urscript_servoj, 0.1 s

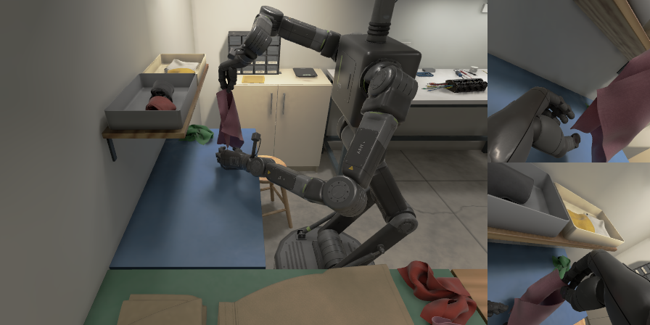R joints 109 14 -96 98 70 -108 118, 482 -55 1151, 8 -7 -100, 76 -64 10, 0, tips 16 43 123, 22 56 125, 5 53 124, -13 50 122, -28 52 109. L joints 29 37 -59 96 18 -6 107, 481 7 928, 9 -96 -26, -100 -9 0, 25, tips 15 -27 124, 21 -66 126, 4 -66 125, -13 -68 122, -28 -69 109. Torso joints 369. Base. Camera 431 1033 1538, -1 -84 -55, -100 1 0
servoj([1.8945, 0.2488, -1.6761, 1.7165, 1.2277, -1.8924, 2.0537]) # right
rq_move(255) # right
set_thumb([0.016, 0.043, 0.123]) # right
set_index([0.022, 0.056, 0.125]) # right
set_middle([0.005, 0.053, 0.124]) # right
set_ring([-0.013, 0.050, 0.122]) # right
set_little([-0.028, 0.052, 0.109]) # right
servoj([0.5126, 0.6394, -1.0366, 1.6823, 0.3089, -0.1008, 1.8664]) # left
rq_move(189) # left
set_thumb([0.015, -0.027, 0.124]) # left
set_index([0.021, -0.066, 0.126]) # left
set_middle([0.004, -0.066, 0.125]) # left
set_ring([-0.013, -0.068, 0.122]) # left
set_little([-0.028, -0.069, 0.109]) # left
set_torso([0.369])
set_base([0.000, 0.000, 0.0000])

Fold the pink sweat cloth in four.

servoj([1.8944, 0.2491, -1.6760, 1.7155, 1.2277, -1.8919, 2.0528]) # right
set_thumb([0.016, 0.052, 0.119]) # right
set_index([0.021, 0.048, 0.122]) # right
set_middle([0.004, 0.052, 0.124]) # right
servoj([0.5034, 0.5954, -1.0251, 1.6702, 0.2947, -0.1267, 1.8519]) # left
set_thumb([0.015, -0.026, 0.124]) # left
set_ring([-0.013, -0.068, 0.121]) # left
set_little([-0.027, -0.069, 0.109]) # left
set_base([0.000, 0.000, 0.0001])
